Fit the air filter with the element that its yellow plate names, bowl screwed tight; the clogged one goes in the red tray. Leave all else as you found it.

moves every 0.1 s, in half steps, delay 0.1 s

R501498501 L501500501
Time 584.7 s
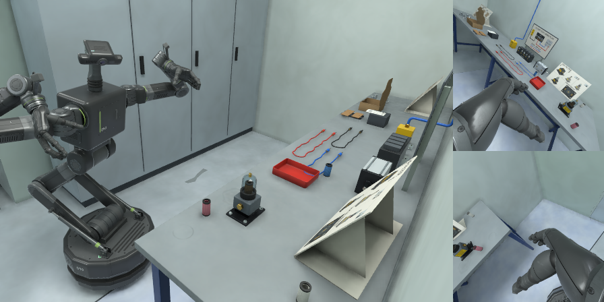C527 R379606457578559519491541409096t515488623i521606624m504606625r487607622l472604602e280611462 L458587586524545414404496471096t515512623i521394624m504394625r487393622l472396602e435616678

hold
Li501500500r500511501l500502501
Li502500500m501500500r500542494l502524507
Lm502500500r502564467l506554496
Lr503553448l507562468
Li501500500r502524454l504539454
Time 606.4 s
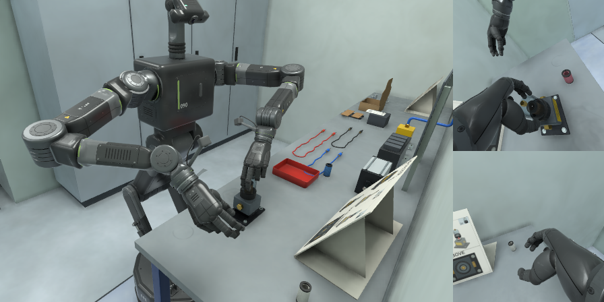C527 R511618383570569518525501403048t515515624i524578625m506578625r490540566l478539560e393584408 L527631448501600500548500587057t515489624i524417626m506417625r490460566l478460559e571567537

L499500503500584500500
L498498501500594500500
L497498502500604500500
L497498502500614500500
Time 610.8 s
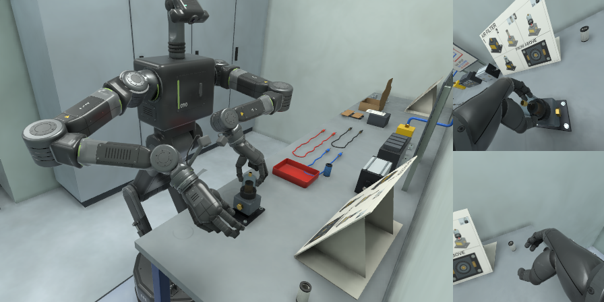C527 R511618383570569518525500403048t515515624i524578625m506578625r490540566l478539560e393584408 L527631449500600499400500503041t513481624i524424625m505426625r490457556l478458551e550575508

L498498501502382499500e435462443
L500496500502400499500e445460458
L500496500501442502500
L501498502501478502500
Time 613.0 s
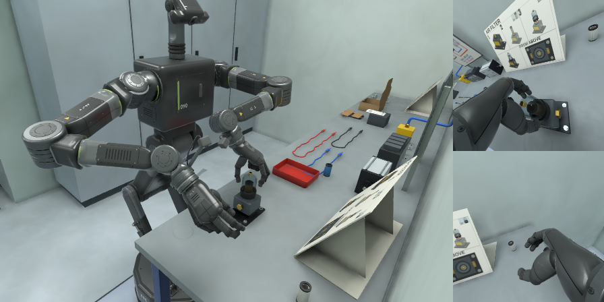C527 R511618383570569518525500403048t515515624i524578625m506578625r490540566l478539560e393584408 L527631448500600500406500535058t516490624i524417626m506417626r490459561l479461556e557568514

L501498502500616500500t499499500r500501505l500500503e560476582
L502498503500616500500r500500502
L501498502500616500500r500500501e545480578
L501500502500606500500
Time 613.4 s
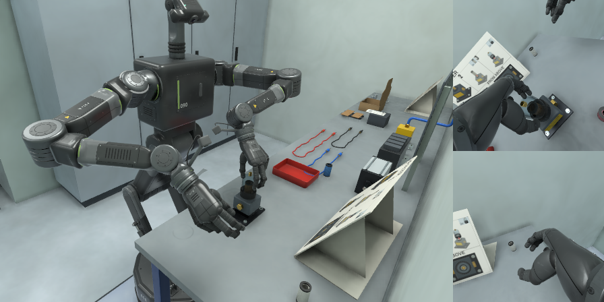C527 R511618383570569518525501403048t515515624i524578625m506578625r490540566l478539560e393584408 L527631448501600501463500593057t515489624i524417626m506417626r490460566l479461559e568564530

L501498502499590503500
L501498502499580503500
L502498499499574503500
L502498499500568500500
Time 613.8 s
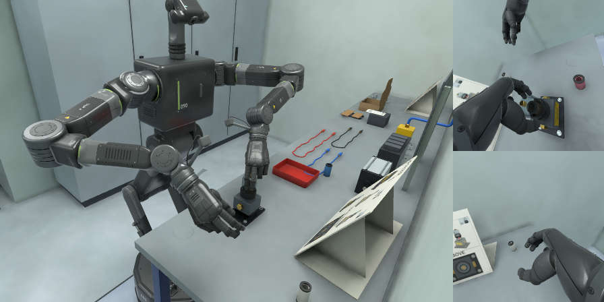C527 R511618383570569518525501403048t515515624i524578625m506578625r490540566l478539560e393584408 L527631448501600501522499597057t515489624i524417626m506417626r490460566l479461559e571561537

L503496498500566500500
L502498499500568500500e501552497
L501498502501576502500e495582489
L499500503499586503500
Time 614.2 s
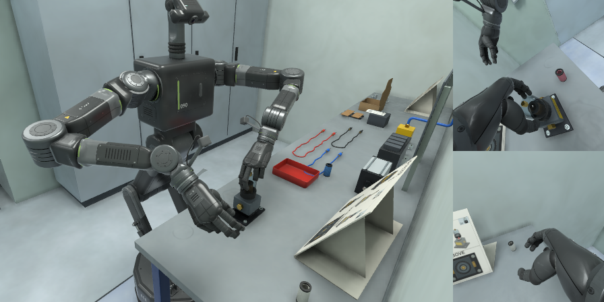C527 R511618383570569518525500403048t515515624i524578625m506578625r490540566l478539560e393584408 L527630448501600501566499576057t515489624i524417626m506417626r490460566l479461559e571570536

L498502504500596500500
L496496501499606498500
L496496501500614500500e442510407
L497498502500618500500
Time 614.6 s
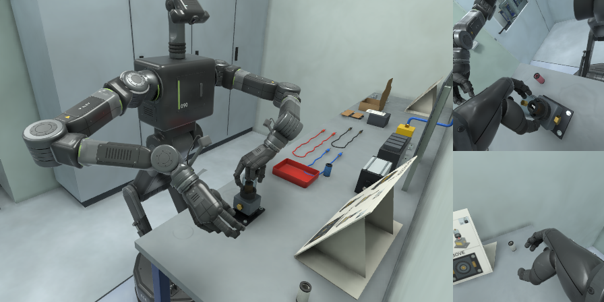C527 R511618383570569518525501403048t515515624i524578625m506578625r490540566l478539560e393584408 L527631448500600500599500512057t515489624i524417626m506417626r490460566l479461559e562579523

L498498504501616497500
L498498504501616497500e412484405
L498498504501616497500
L501498504501618497500
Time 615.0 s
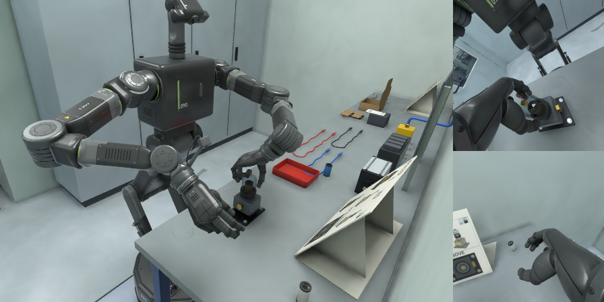C527 R511618383570569518525501403048t515515624i524578625m506578625r490540566l478539560e393584408 L526631448499600499577500436057t515489624i524417626m506417626r490460566l479461559e546577505

L501496504502592496500e432480449
L502496503502548496500
hold
hold
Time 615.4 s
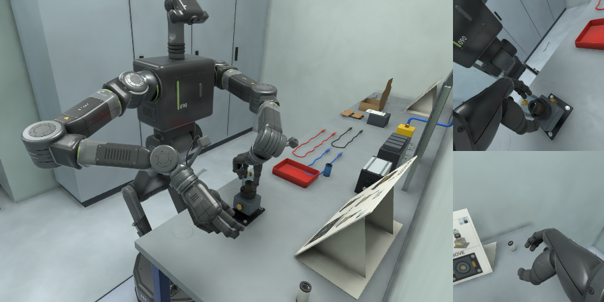C527 R511618383570569518525501403048t515515624i524578625m506578625r490540566l478539560e393584408 L526631448499600501544501410057t515489624i524417626m506417626r490460566l479461559e538574499

L502498503499500498500
hold
hold
L499496503499496498500t500498500i500502500m500503500
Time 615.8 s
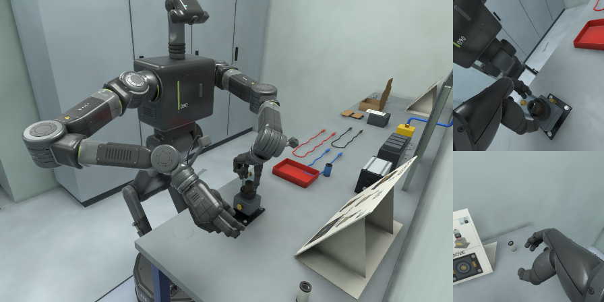C527 R511618383570569518525501403048t515515624i524578625m506578625r490540566l478539560e393584408 L527631448500600500544500410057t515489624i524417626m506417626r490460566l479461559e538574499

L499498503499494498500t500492500i500508500m500509500
L501498504500490500500t500488500i500511500m500512500
L499498506500480500500t500497500i500504500m500504500
L499498503500446500500t501493499i499503499m500502499r500500499
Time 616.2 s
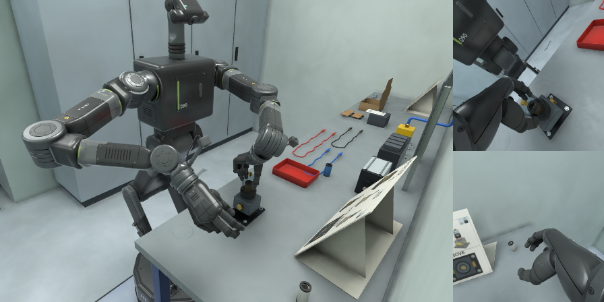C527 R511618383570569518525501403048t515515624i524578625m506578625r490540566l478539560e393584408 L526631448501600500551500414045t514483625i524423626m506425626r490460566l479461559e539575500

L501498502498410501500t503479495i498509498m500508496r500500497l500500498e558512543
L504498502498388501500t504466490i498515497m500514495l501500497
L502496503498384501500i498516496m500514495r500500497e585514580
L501496504498382501500t505466489i498520495m500518494r500500497l501499497
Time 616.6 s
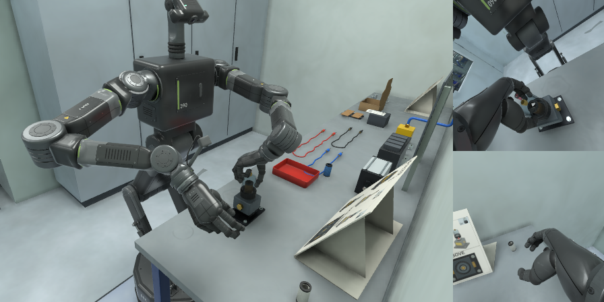C527 R512618383570569518525501403048t515515624i524578625m506578625r490540566l478539560e393584408 L527631447501600500594499467041t514480624i524423625m506425625r490460563l479461557e553577512

L501496504498382501500e577504600
L501496504498384501500t505466489i498520496m499518495r500500497l500499498
L501496504498386501500r500499497l500500498
L499496506497398502500e541458571
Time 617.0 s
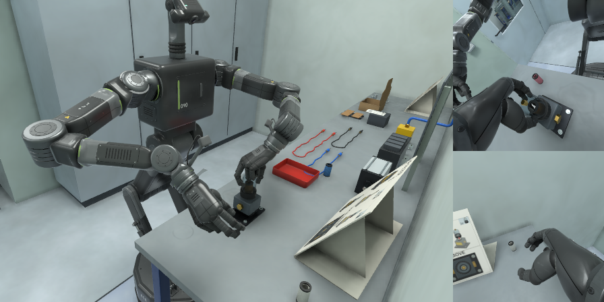C527 R511618383570569518525501403048t515515624i524578625m506578625r490540566l478539560e393584408 L527631447501600501588498547041t514481624i524424625m505426625r490460559l479460554e567577530

L499496506497412502500t506465489r500499498l500499498
L498496504498420501500
L498496504500426500500m501516495r500499498l500499498
Re500500500 L496496505498428501500e503468508
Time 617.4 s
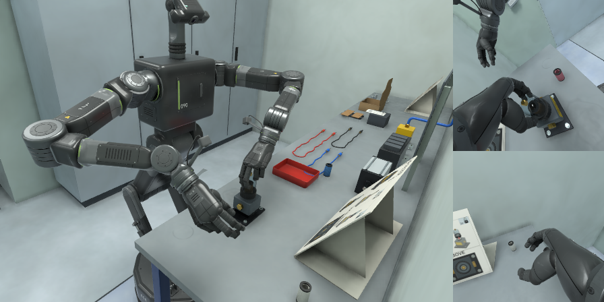C527 R511618383570569518525501403048t515515624i524578625m506578625r490540566l478539560e393584408 L528631448501600501548499588041t514481624i524424625m505427625r490459557l478459552e571566538

L496498505498430501500t506467489i498518496m500515495r499499499l500499499e503514508
L494498506497422499500e499554498
L495496503499410498500e491556480
L495496503497398499500t506468490i498517496r500499499
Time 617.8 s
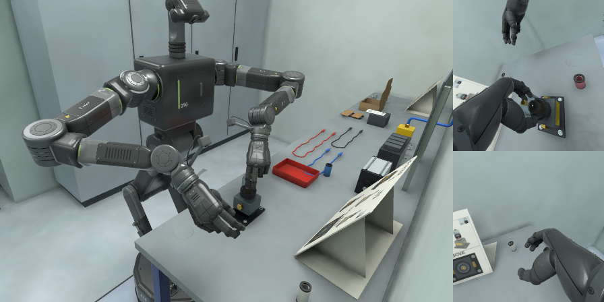C527 R512618383570569518525501403048t515515624i524578625m506578625r490540566l478539560e393584408 L528631448500600501495499600041t514481624i524424625m505426625r490458556l478458551e571572538

L494496502497388499500
L494496502499384498500e457514418
L496496501499384498500
L494496499499384498500t507467490i498518496e436512408
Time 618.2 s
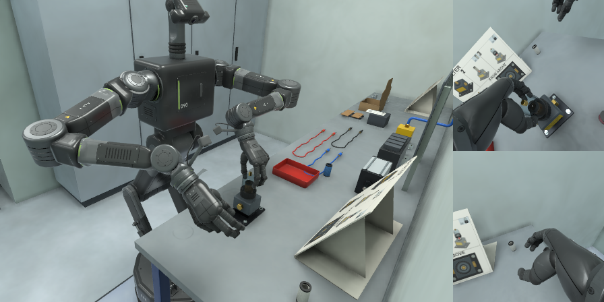C527 R511618383570569518525500403048t515515624i524578625m506578625r490540566l478539560e393584408 L528631449500600500425500566041t513481624i524425625m505427625r490457556l478458551e563577523

L494496499500384500500e432484411
L496496501499384498500t508466489e430480417
L497496499501382497500e429486427
L496496498502384499500e429472434
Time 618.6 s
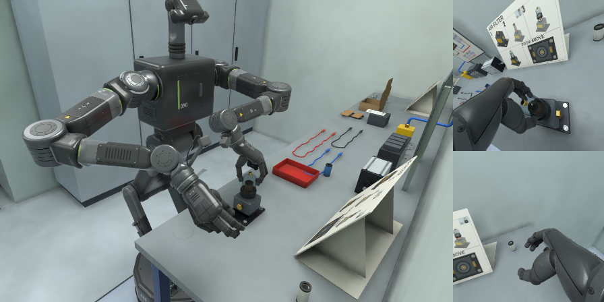C527 R511618383570569518525501403048t515515624i524578625m506578625r490540566l478539560e393584408 L527631449500600500401500489041t513481624i525425625m505426625r490457556l478458551e550575508

L499496498500384500500e435456443
L499496498499404498500e446460459
L499496498499448498500
L502496499500482500500
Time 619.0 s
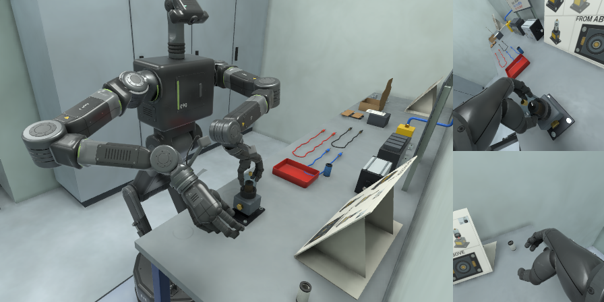C527 R511617383570569518525500403048t515515624i524578625m506578625r490540566l478539560e393583408 L526630449501600500426500433041t514480624i525424625m505426625r490457556l478458551e540568500

Lt508467490i497519496
hold
L499498503500500500500
hold
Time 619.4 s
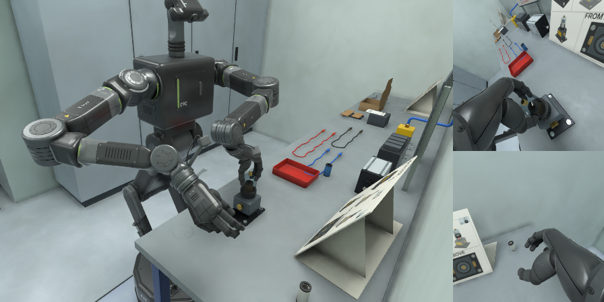C527 R511618383570569518525501403048t515515624i524578625m506578625r490540566l478539560e393583408 L526630449500600500427500432041t516481624i524423626m505426625r490457556l478458551e540568500

hold
Lt504467490m501515495
L499498503
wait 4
L499498503t503467490
hold
hold
hold
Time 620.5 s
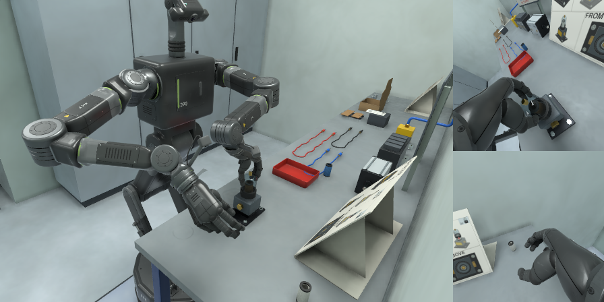C527 R511618383570569518525501403048t515515624i524578625m506578625r490540566l478539560e393583408 L526630449500600500427500432041t517481624i524423626m506426625r490457556l478458551e540568500

L503498501500502500500t501480495i499512498m500509497
L503496498499504498500t500497500i500502500m500502500
L503496498499508498500t500501500i500499500m500499500
L502498499499518498500t501501500i500498500m500499500
L503498501500552500500t501501500i500498500m500499500e519498514
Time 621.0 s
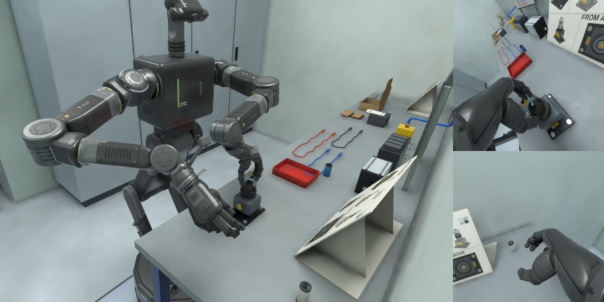C527 R511618383570569518525501403048t515515624i524578625m506578625r490540566l478539560e393583408 L526630449500600500422501437045t515483624i524421626m505424626r490457556l478458551e541568500

L504498502500590500500t501502500i500498500m500498500e544504533
L502498503500612500500t500508500i500494500m501493500r500501502l500501502e559514547
L502498503500618500500t499508500i500495500m501493499r500501503e565506557
L502494503500616500500t499505500i500498500m501496500r500502507l501502506
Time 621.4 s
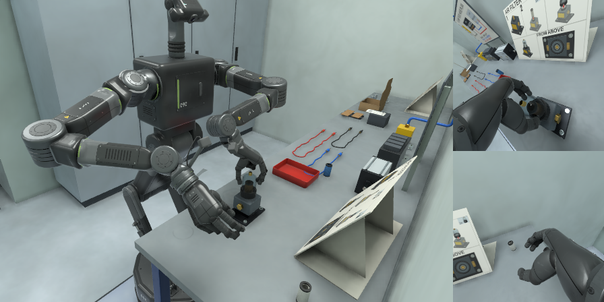C527 R511618383570569518525501403048t515515624i524578625m506578625r490540566l478539560e393583408 L527630448500600500400500503057t516489624i524416626m506418626r490458557l478459552e551569509

L501498504500616500500t499500500i500502500r500500505l500501503
L499498503500614500500m500501500r500501503l501502505e561470577
L501498502500614500500r500500502
L501498502500616500500r500500502l501501503
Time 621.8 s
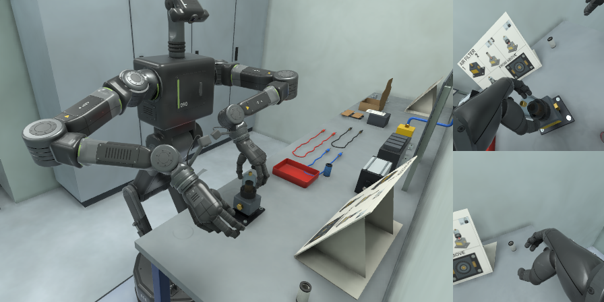C527 R511618383570569518525500403048t515515624i524578625m506578625r490540566l478539560e393583408 L527630448501600501434500575057t515489624i524418626m506417625r490459562l479461558e564564524

L501498502500614500500r500500502e543486575
L501498502499602503500r500500502l500500501
L501498502499586503500r500500502l500500501
L501500502499576503500r500500502e507478522
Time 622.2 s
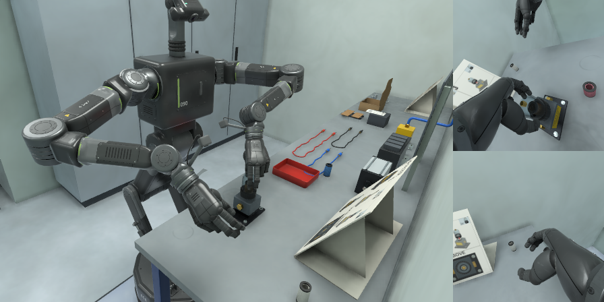C527 R511618383570569518525501403048t515515624i524578625m506578625r490540566l478539560e393583408 L527630448501600501501499600056t515489624i524418626m506417625r490459565l479461559e570561536

L502498499500572500500
L503496498498568501500
L502496499499566503500e503540501
L503498501501570502500e501580497
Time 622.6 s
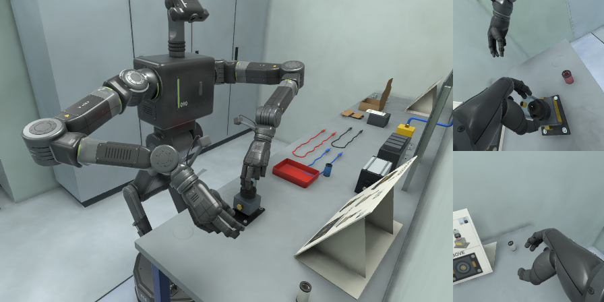C527 R511618383570569518525501403048t515515624i524578625m506578625r490540566l478539560e393583408 L527630448501600500549499587056t515489624i524418626m506417625r490459566l479461560e571562537

L501500502500578500500
L499500503500586500500
L496496501500596500500
L496498501500608500500
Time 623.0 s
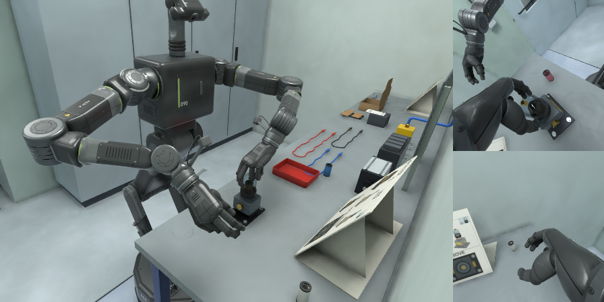C527 R512618383570569518525501403048t515515624i524578625m506578625r490540566l478539560e393583409 L527630448501600500589499545056t515489624i524418626m506417625r490459566l479461560e567575530

L497500502500616500500
L497500502500616500500
L498498504501616497500e418482401
L498498504501616497500
